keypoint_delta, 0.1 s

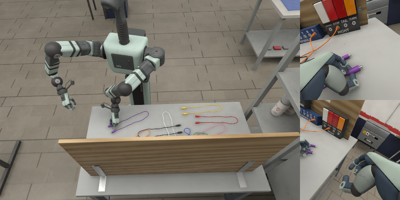R -545 1093 750, 42 91 1, 3 0 -100, 10, tips 14 24 91, 15 55 92, 5 37 63, -9 34 56. L -320 1249 678, -46 85 -24, -47 -1 89, 2, tips 14 -29 90, 15 -50 91, 5 -37 56, -8 -34 50. Base. Camera 1247, -2 81 59, 100 3 0

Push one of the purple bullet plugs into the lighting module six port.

R500500500500500504500500495t500499500i500500500m500500501r500500500 L499497500503500496499499504t501493497i501507497m500500499r500499498 B500500500
